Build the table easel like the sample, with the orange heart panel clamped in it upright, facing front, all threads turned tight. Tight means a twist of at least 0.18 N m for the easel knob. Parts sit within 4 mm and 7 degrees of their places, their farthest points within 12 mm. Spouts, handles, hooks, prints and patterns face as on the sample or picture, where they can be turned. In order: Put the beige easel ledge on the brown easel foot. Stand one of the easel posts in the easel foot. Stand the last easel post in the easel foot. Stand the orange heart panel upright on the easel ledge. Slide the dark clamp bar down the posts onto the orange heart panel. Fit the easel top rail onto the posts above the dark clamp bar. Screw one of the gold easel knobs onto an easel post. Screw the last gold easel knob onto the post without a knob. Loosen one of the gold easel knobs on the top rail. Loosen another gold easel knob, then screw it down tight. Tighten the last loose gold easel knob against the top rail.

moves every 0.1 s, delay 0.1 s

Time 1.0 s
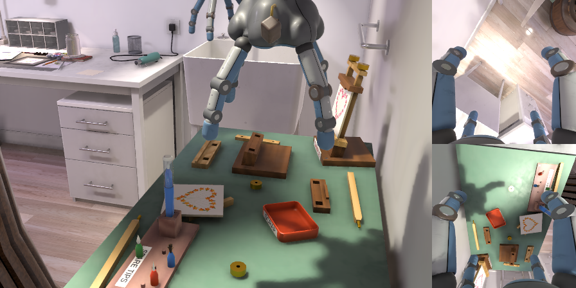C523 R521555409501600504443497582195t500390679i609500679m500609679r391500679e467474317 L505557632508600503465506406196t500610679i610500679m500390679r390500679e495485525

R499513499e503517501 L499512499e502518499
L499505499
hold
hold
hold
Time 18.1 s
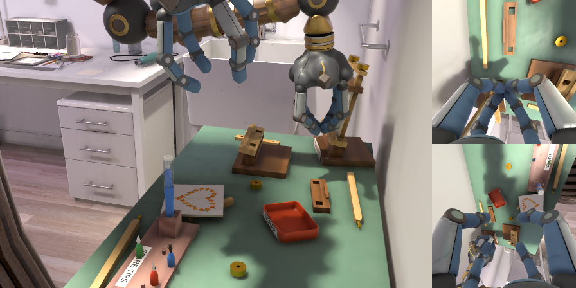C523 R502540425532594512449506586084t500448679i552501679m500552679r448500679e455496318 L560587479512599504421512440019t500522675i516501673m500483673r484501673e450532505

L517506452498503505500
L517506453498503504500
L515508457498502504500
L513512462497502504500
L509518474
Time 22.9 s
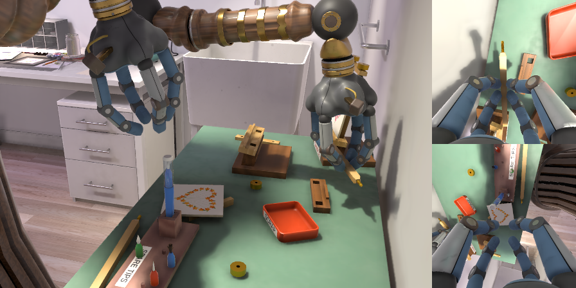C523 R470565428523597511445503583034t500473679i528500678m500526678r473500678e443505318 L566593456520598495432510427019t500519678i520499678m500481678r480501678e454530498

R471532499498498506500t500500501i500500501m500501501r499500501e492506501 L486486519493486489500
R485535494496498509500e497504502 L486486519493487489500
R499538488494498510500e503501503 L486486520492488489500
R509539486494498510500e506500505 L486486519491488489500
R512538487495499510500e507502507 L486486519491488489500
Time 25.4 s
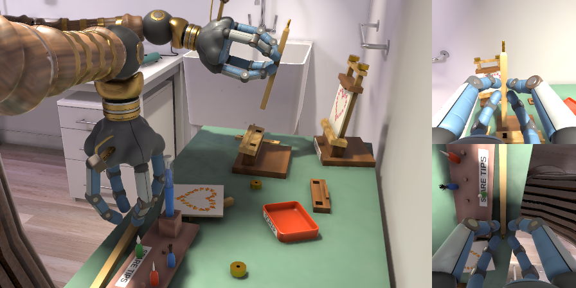C523 R462604421501600500442500581032t500474679i526500679m500526679r474500679e441510322 L532554505595520477497433425019t500519678i520500678m500481678r480500678e363534503

L495517502499500499500
L497512501t500492496m498510495r509498496
L498506501
hold
hold
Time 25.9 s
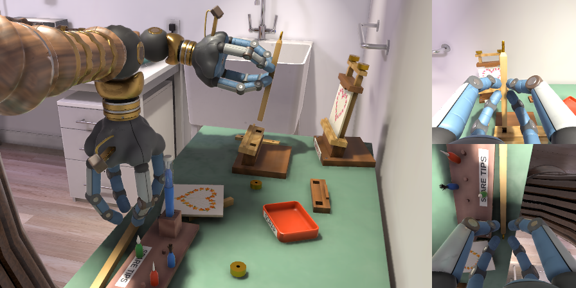C523 R463604421501600500442500581032t500474679i526500679m500526679r474500679e441510322 L530562507596518477496431427019t500519678i520500678m500481678r480500678e361533507

hold
hold
hold
L499499499
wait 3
L499501500
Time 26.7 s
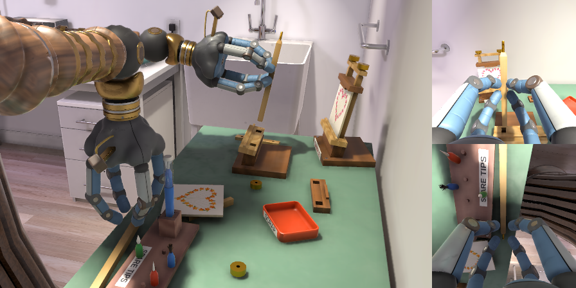C523 R462604421501600500442500581032t500474679i526500679m500526679r474500679e441510322 L530562506596518477496431427019t500519678i520500678m500481678r480500678e361533507

L499503500i489504494
L499505501
L499508502500501499500
L498509502
L498510502
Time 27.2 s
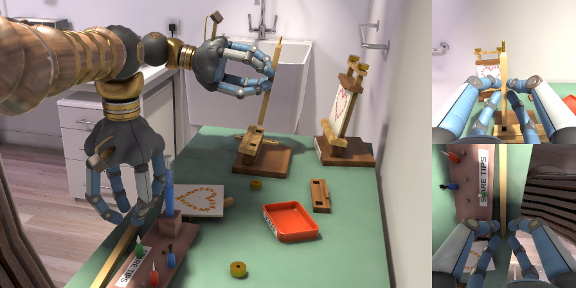C523 R462604421501600500442500581032t500474679i526500679m500526679r474500679e441510322 L530565507596517477495431427019t500519678i520500678m500481678r480500678e361533508

L498509501
L498509501
L498508500
L498507500
L497507500
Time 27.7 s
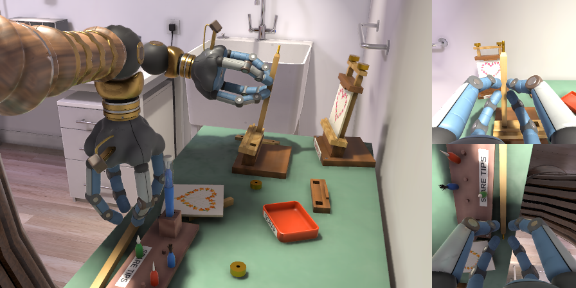C523 R462604421501600500442500581032t500474679i526500679m500526679r474500679e441510322 L530570507596517477494431427019t500519678i520500678m500481678r480500678e362534508

L497507501
L498506501
L498504500
L498502500
hold
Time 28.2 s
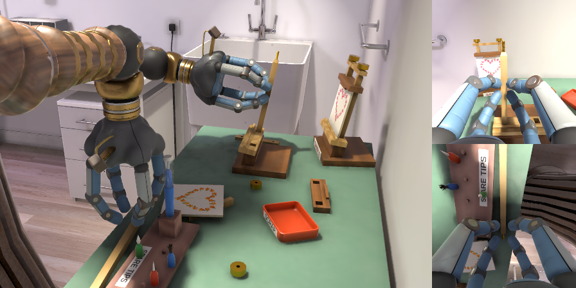C523 R462604421501600500442500581032t500474679i526500679m500526679r474500679e441510322 L529573507596517476494431427019t500519678i520501678m500481678r480500678e362534507

L499501501
hold
Lt501489494i485503492m497513493r513497493
Lt501481488i474503484m498524485r524498485
L498501501t501474483i464503475m498534477r533498477
L498502501t501474483m497534477r533497477
L498502502t501475483i465503475
L497502502t501475483m496532477r531496478
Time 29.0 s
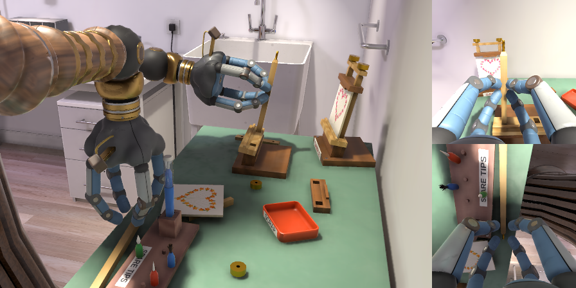C523 R462604421501600500442500581032t500474679i526500679m500526679r474500679e441510322 L529573507596517476494431428015t500518678i519500678m502483677r483502677e363534506

L497503502t501475483
L497505502
L497506501
L497507501
L497507502
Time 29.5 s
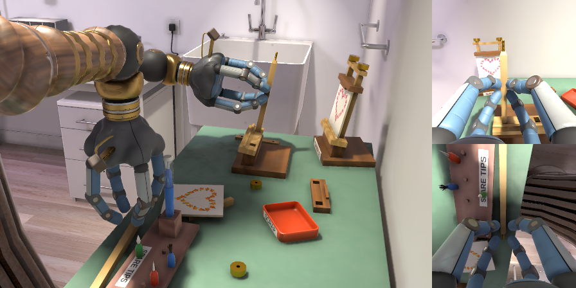C523 R462604421501600500442500581032t500474679i526500679m500526679r474500679e441510322 L529574507596516476494431428015t500518677i519500678m502483677r483502677e363534506

L497507502t501475484i464504475m495531478r530495479
L497507501500500501500t501475483
Lt501475483
Lt501475483i464504474
Lt501475483m494531478
Lt502475483
Lt501480488i472503482m496524485r523496485
Lt500493497i490501495m498509496r508498496
L497505502t500501500i501500500m500499500r499500500
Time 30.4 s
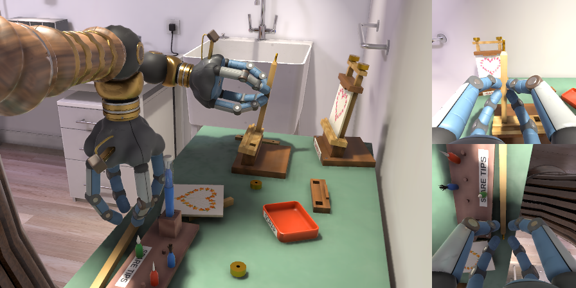C523 R462604421501600500442500581032t500474679i526500679m500526679r474500679e441510322 L529575507596516476494431428016t500519678i519501678m502483677r483502677e363534506

Lm500499500
Lt500501499i500499499m499498500r498499500
L498502501t500501499i501499499m498497500r497498500
Lt500505499i504500499m498492500r493497500
Lt500510500i510500500m497486501r487496501
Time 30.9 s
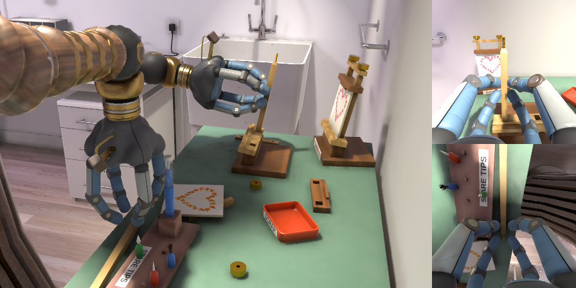C523 R462604421501600500442500581032t500474679i526500679m500526679r474500679e441510322 L528576508596517476494431428022t500523678i523501678m503481677r480503677e363534506

Lt500508500i508500500m498489501r488497501
Lt500504501i505499501r493499502
Lm500498501
L499499500
L500498500
L500497500
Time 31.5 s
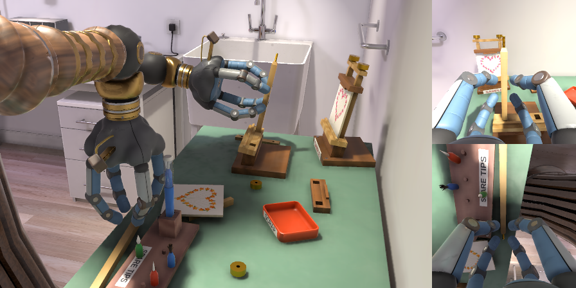C523 R462604421501600500442500581032t500474679i526500679m500526679r474500679e441510322 L528576508596517476494431428043t500531679i531500679m500469679r469500679e363534506

L499497501
L499497500
L500496500
L501491499
L502485499e499499507
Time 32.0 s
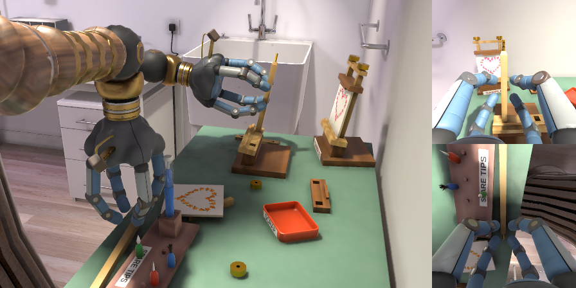C523 R462604421501600500442500581032t500474679i526500679m500526679r474500679e441510322 L528575508596517476494431428043t500531679i531500679m500469679r469500679e362534506

L504477498500500499500e499499509
L505472497e500500506
L505470497
L505472497500500499500
L504479498
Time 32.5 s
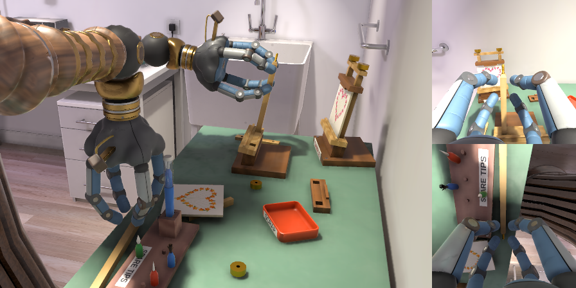C523 R462604421501600500442500581032t500474679i526500679m500526679r474500679e441510322 L531562506596517476494431428043t500531679i531500679m500469679r469500679e362533509

L502487498
L500494499
hold
hold
L499500501499500500500
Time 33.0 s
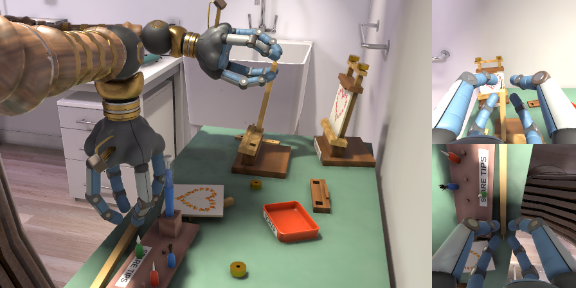C523 R462604421501600500442500581032t500474679i526500679m500526679r474500679e441510322 L533556506596516476493431428043t500531679i531500679m500469679r469500679e362534508

L499501502t500497500i497500500m500503500r503500500
L499501503t500495500i495500500m500505500r505500500
Lt500495500i495500500m500505500r505500500
Lt500495500i495500500m500505500r505500500
Lt500495500i495500500m500505500r505500500
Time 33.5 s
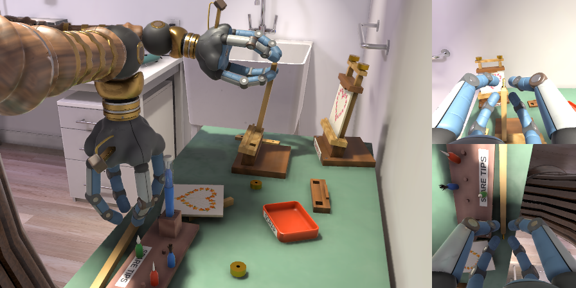C523 R462604421501600500442500581032t500474679i526500679m500526679r474500679e441510322 L533557506596516476494431428033t500526679i527500679m500473679r473500679e362534508

Lt500495500i495500500m500505500r505500500
Lt500495500i495500500m500506500r506500500
Lt500495500i494500500m500506500r506500500
Lt500495500i494500500m500503500r506500500
Lt500495500i494500500m500501499r501500499
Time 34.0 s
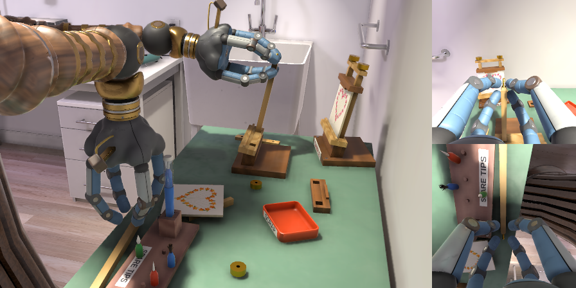C523 R462604421501600500442500581032t500474679i526500679m500526679r474500679e441510322 L532557506596516476494431428019t500518679i519500679m500479680r479500680e362534508

Lt500495500i494500500
Lt500499499i498500499m499504498r505500498
L497501501t500491494i486500491m499518491r519500491
L496503502t500481487i471501479m499533480r533499480
L495506502t500471479i459500466m499543467r543499467
